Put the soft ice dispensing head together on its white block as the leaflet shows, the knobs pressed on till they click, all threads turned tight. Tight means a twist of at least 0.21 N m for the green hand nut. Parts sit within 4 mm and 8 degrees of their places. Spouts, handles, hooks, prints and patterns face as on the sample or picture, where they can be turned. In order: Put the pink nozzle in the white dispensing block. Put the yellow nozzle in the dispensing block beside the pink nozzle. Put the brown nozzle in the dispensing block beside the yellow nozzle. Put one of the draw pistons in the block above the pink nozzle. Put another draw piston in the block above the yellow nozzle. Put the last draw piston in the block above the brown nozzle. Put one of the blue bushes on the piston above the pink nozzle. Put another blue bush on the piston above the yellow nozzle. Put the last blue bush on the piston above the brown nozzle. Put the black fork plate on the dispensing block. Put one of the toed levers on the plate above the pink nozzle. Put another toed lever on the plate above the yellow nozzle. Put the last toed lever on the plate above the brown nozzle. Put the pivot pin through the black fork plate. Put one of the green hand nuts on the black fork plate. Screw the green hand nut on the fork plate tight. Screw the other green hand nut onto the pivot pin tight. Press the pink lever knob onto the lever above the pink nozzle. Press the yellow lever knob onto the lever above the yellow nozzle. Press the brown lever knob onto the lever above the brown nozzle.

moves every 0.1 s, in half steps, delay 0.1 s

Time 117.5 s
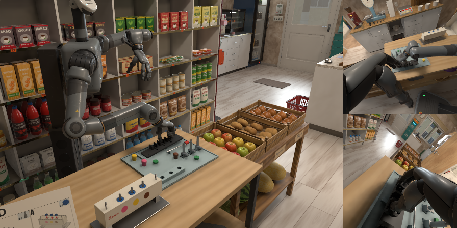C523 R493676575506600504573493568054t517510624i527580625m506581625r487540566e394632518 L453597614467593482420482557096t517513622i529394623m506393625r482393621e430560724

Rt500500499i500499500
R500500500t500509500i500498500m500496499r500500499
Rt501518498i500495499m500493498r500500497
Rt501521498i499492499m500491498
R500496500i499491499r500500497
R498476500t501520497i499489499m500488498r500500497e498500502
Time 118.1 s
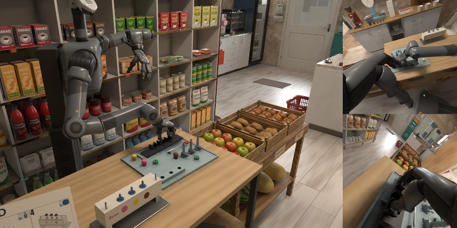C523 R493676575506600504573493567051t517513624i527580625m506580625r487540563e394632518 L453597614467593482420482557096t517513622i529394623m506393625r482393621e430560724

R497452495r500500497
R495430481r500500497
R493418462
R488418443500498502500t502521497m500489497r500501497
R483428428
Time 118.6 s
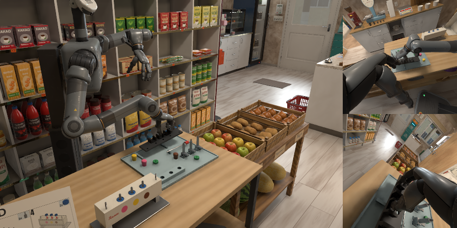C523 R492658568506600504573493568050t517513624i527580625m506579625r487541559e393627512 L453597614467593482420482557096t517513622i529394623m506393625r482393621e430560724

R481440417498498502500e476466465
R480448411r500501499e471470472
R480456407497500504500e468470476
R481464405e469472480
R480468401497498504500e470474484
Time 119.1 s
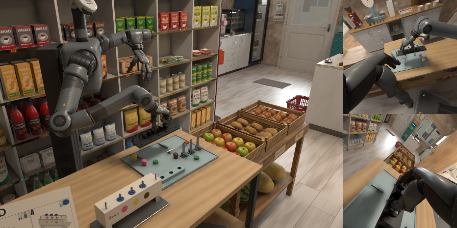C523 R487645546505600503573494568050t517513624i527579625m506579625r487542557e384619504 L453596614467593482420482557096t517513622i529394623m506393625r482393621e430560724

R480474399
R480478399
R478482398498500502500
R478482398
R478486398497500504500
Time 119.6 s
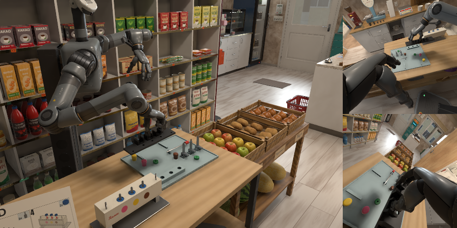C523 R480639516504600502572496569050t517513624i527579625m506579625r487542557e378614502 L453597614467593482420482557096t517513622i529394623m506393625r482393621e430560724

R480490397
R480492397498498502500
R478494398498498502500
R478498398
R478502398498500502500
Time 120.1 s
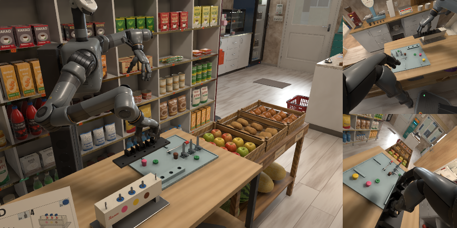C523 R474637488502600502571497570050t517513624i527579625m506579625r487542557e378610499 L453597614467593482420482557096t517513622i529394623m506393625r482393621e430560724

R480504397495500503500
R480508399
R481512405
R482518419498498502500
R488522435
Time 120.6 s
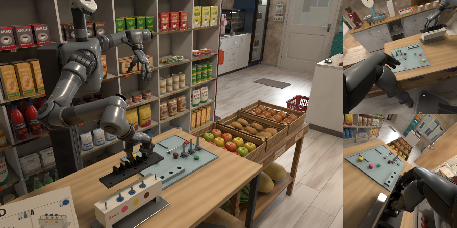C523 R469640464501600501571499570050t517513624i527579625m506579625r487542557e384606495 L453597614467593482420482557096t517513622i529394623m506393625r482393621e430560724

R492524456
R494522477
R498514491
hold
hold
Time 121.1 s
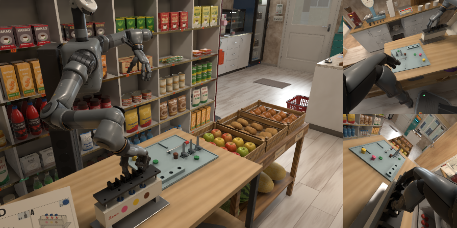C523 R467645455500600500571500571050t517513624i527579625m506579625r487542557e387605494 L453597614467593482420482557096t517513622i529394623m506393625r482393621e430560724

hold
R498498502496500499500
R497498504492500497500
R499498504493500495500
hold
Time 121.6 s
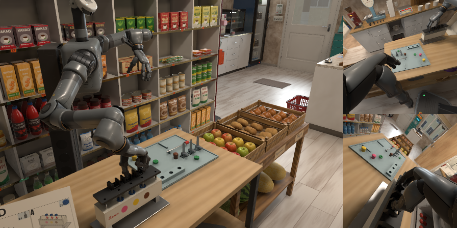C523 R467645456502600496571501571050t517513624i527579625m506579625r487542557e385606495 L453597614467593482420482557096t517513622i529394623m506393625r482393621e430560724

R500500502
R500506502
R500510500
R500510500
R500508500
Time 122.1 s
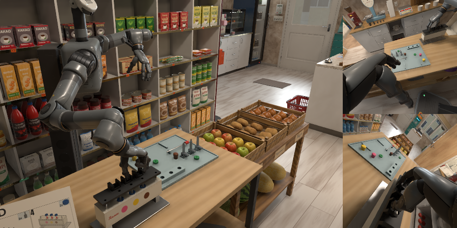C523 R467647456503600496571501571050t517513624i527579625m506579625r487542557e385607495 L453597614467593482420482557096t517513622i529394623m506393625r482393621e430560724

R500508502
R500508502
R500508500
R500508500
R500510500
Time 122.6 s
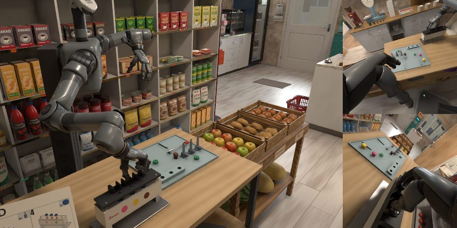C523 R467650456503600496571501571050t517513624i527579625m506579625r487542557e385608496 L453597614467593482420482557096t517513622i529394623m506393625r482393621e430560724

R498510500
R498508502
R500508502
R500508500
R500506500
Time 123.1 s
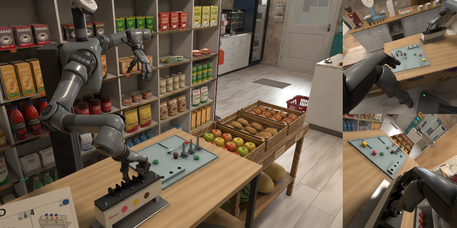C523 R467653456503600496571501571050t517513624i527579625m506579625r487542557e386608496 L453597614467593482420482557096t517513622i529394623m506393625r482393621e430560724

hold
hold
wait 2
R498500500t501516498i500492499m500492498
Rt500505500i500497500m500497500
Rt500499500i500501500m500501500
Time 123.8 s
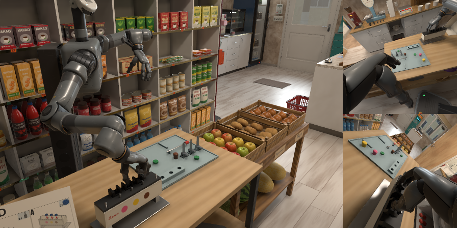C523 R467653456503600496571501571054t517511624i527581625m506581625r487542557e386609496 L453597614467593482420482557096t517513622i529394623m506393625r482393621e430560724

Rt500499500i500501500m500501500
Rt500499500i500502500m500502500
Rt500498500i500502500m500502500
Rt500497500i500504500m500503500
Ri500503500
R502496502t500499500m500502500r500499504
R506480511r500498506
R514464525t500501500r500498506
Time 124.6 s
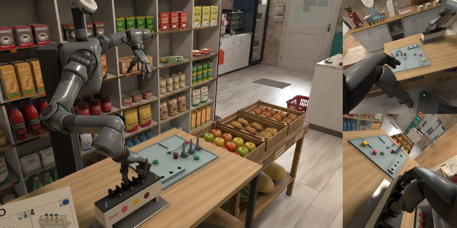C523 R467652456503600496571501571060t517508624i527585625m506584625r487541559e385608496 L453597614467593482420482557096t517513622i529394623m506393625r482393621e430560724

R529458550500502500500r500499505
R546462571500506500500t500499500i500497500m500497500r500500504e496502501
R554472585502506500500t500498500i499492500m500491500
R557480590502506500500i499488500m500488500
R557486590502506500500i499488500m500488500
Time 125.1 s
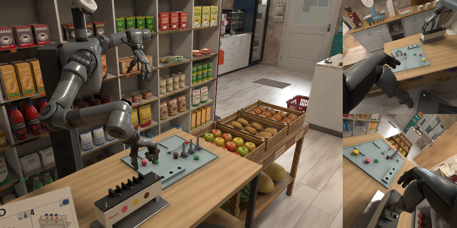C523 R479643475502600496574501568054t517506624i526577625m506576625r487540566e385609497 L453597614467593482420482557096t517513622i529394623m506393625r482393621e430560724

R559492590502506500500t500505500i500500499m500499499
R556496592502506500500t501513499i500499499m500498498r500500498
R558496592502506500500t500503500i500497500m500497500r500500501
R558500592502506500500t500505500i500497501r500500501
R558504592500506500500t500505500i500497501
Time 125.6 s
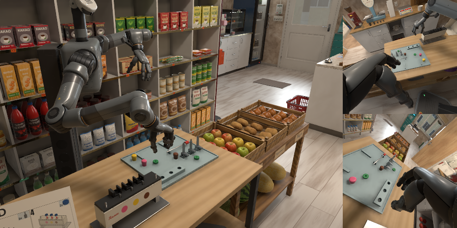C523 R494642497501600497577501564041t517513624i526571624m506570624r487540566e393612497 L453597614467593482420482557096t517513622i529394623m506393625r482393621e430560724

R556506592500506500500t500511500i500498500
R557506590502504498500t500506499i500496499m500497499r500500499
R557508590502504498500t501512498i499493498m500494498r500500497
R556510592500506500500t500503500i500501500m500501500r500500501
R557514590500506500500t500505500i500499500m500500499r500500501
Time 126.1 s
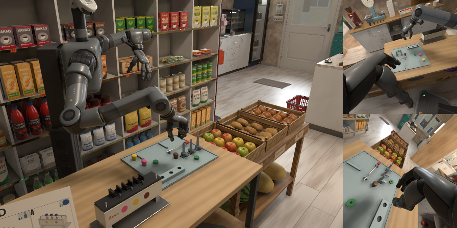C523 R510644522500600498580501560023t517526623i525565624m506565624r487540565e407614500 L453597614467593482420482557096t517513622i529394623m506393625r482393621e430560724

R557516590502506500500t499498501i500504501m500504501
R557520590502506500500
R557524588502506498500
R556530585502506498500
R552534583500506500500t500499500
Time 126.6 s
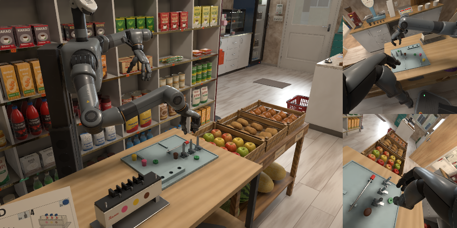C523 R525649546499600499583501555027t517525624i526569625m506569625r487540567e425619509 L453597614467593482420482557096t517513622i529394623m506393625r482393621e430560724

R542538571500506500500
R533540555
R521540532
R512532514500502498500
R503518505
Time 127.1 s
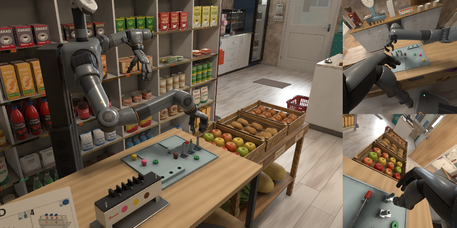C523 R535660561499600498585502552028t517525623i526569625m506569625r487540567e433622518 L453597615467593482420482557096t517513622i529394623m506393625r482393621e430560724

R500506502
hold
hold
R500512500502500500500
R500524498
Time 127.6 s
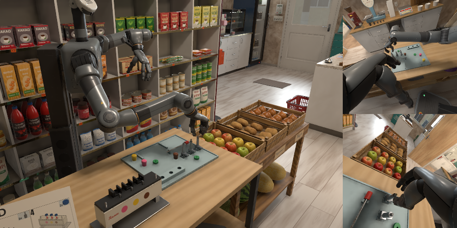C523 R535662561499600499586501552028t517525623i526569625m506569625r487540567e432623518 L453597614467593482420482557096t517513622i529394623m506393625r482393621e430560724

R498534498
R500534500
R500530500
R500522500t500503500i500497500m500497500
R498512500t500505500i500495500m500495500
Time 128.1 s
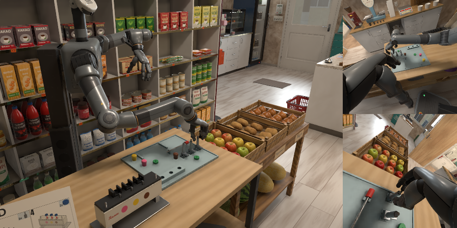C523 R535669561499600499586501552028t517525623i526569625m506569625r487540567e431625520 L453597614467593482420482557096t517513622i529394623m506393625r482393621e430560724

R500506500i500495500m500495500
Rt500504500i500495500m500495500
Rt500504500i500495500m500495500
Rt500504500i500495500m500495500
Rt500504500i499495500m500495500
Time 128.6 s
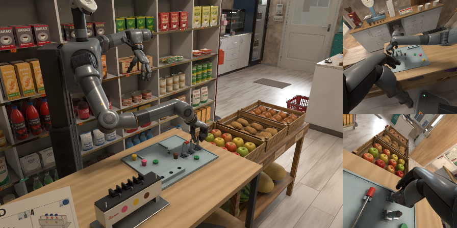C523 R535671561499600499586501552012t517532624i525561625m506560625r487540567e431625520 L453597614467593482420482557096t517513622i529394623m506393625r482393621e430560724

Rt500504500i499495500m500495500
Rt500504500i499494500m500495500
Rt500499500i500499500m500494500
R498500500502500498500t500503499i500498499m500499499
Rt501508497i500496498m500499498r500500499
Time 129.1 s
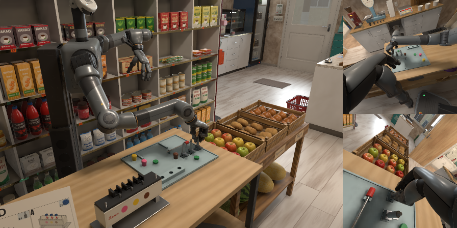C523 R535671561500600500586501552007t517533624i524557625m506554625r487540567e431625520 L453597614467593482420482557096t517513622i529394623m506393625r482393621e430560724

R500500500t501510497m500499498r500500497
Rm500497499
Ri500495498r500500497
Rr500500497
R500494500m500497498r500500497
